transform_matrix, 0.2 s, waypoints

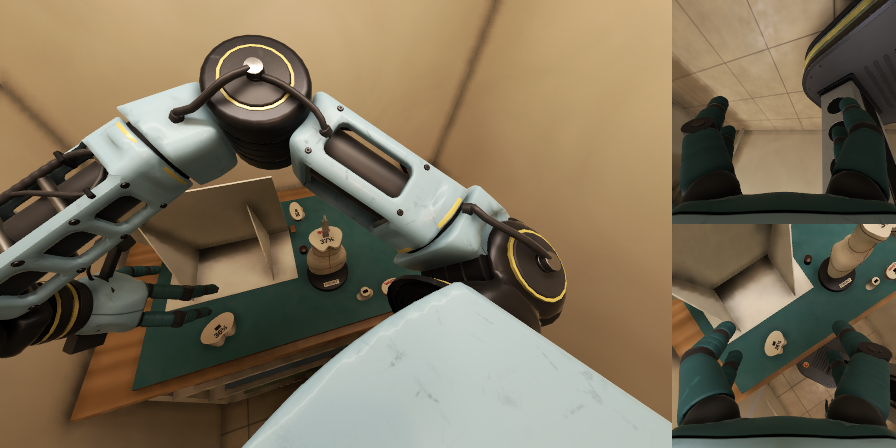R 402 23 1120, 24 -47 -85, -89 -45 0, 101, tips 19 -58 131, 19 58 131, -19 58 131, -19 -58 131. L -78 290 505, -42 -12 -90, 62 -76 -19, 112, tips 19 66 131, 19 -66 131, -19 -66 131, -19 66 131. Base. Head -46 50. Camera 105 -53 1479, 44 -46 -77, -72 -70 0
right matrix: 0.387 -0.891 0.238 0.402 -0.756 -0.455 -0.471 0.023 0.527 0.003 -0.850 1.120; gripper: 0.101; thumb: 0.019 -0.058 0.131; index: 0.019 0.058 0.131; middle: -0.019 0.058 0.131; ring: -0.019 -0.058 0.131
left matrix: 0.659 0.624 -0.419 -0.078 0.639 -0.759 -0.124 0.290 -0.395 -0.186 -0.899 0.505; gripper: 0.112; thumb: 0.019 0.066 0.131; index: 0.019 -0.066 0.131; middle: -0.019 -0.066 0.131; ring: -0.019 0.066 0.131
base: 0.000 0.000 0.000
head: -0.797 0.880

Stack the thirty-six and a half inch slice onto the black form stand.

right matrix: 0.210 -0.970 0.122 0.404 -0.833 -0.243 -0.497 0.022 0.511 0.003 -0.859 1.100; gripper: 0.100; ring: -0.019 -0.059 0.131
left matrix: 0.660 0.624 -0.418 -0.078 0.640 -0.758 -0.123 0.290 -0.394 -0.186 -0.900 0.505
